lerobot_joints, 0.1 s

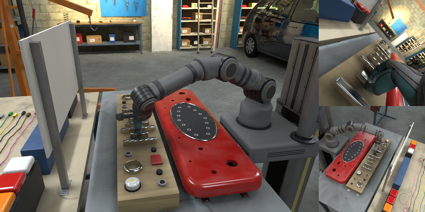R joints -22 55 -2 52 -33 89 115, 577 87 923, 0 0 -100, 1 -100 0, 9, tips 13 28 104, 18 50 105, 3 50 105. Torso joints 520. Base. Camera 623 846 1374, -15 -90 -41, -99 16 0
{"j1.pos": -21.9, "j2.pos": 54.7, "j3.pos": -2.1, "j4.pos": 51.5, "j5.pos": -32.8, "j6.pos": 88.7, "j7.pos": 115.3, "grip.pos": 11, "thumb_x.pos": 13.0, "thumb_y.pos": 28.1, "thumb_z.pos": 104.0, "index_x.pos": 17.6, "index_y.pos": 49.9, "index_z.pos": 105.0, "middle_x.pos": 3.1, "middle_y.pos": 49.8, "middle_z.pos": 105.4, "t1.pos": 520.2, "forward.pos": 0.0, "left.pos": 0.0, "turn_left.pos": 0.0}

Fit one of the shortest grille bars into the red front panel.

{"j1.pos": -21.9, "j2.pos": 54.7, "j3.pos": -2.1, "j4.pos": 51.5, "j5.pos": -32.8, "j6.pos": 88.7, "j7.pos": 115.3, "grip.pos": 0, "thumb_x.pos": 14.1, "thumb_y.pos": 40.4, "thumb_z.pos": 99.9, "index_x.pos": 17.3, "index_y.pos": 42.0, "index_z.pos": 102.0, "middle_x.pos": 3.4, "middle_y.pos": 45.0, "middle_z.pos": 103.5, "t1.pos": 520.2, "forward.pos": 0.0, "left.pos": 0.0, "turn_left.pos": 0.0}
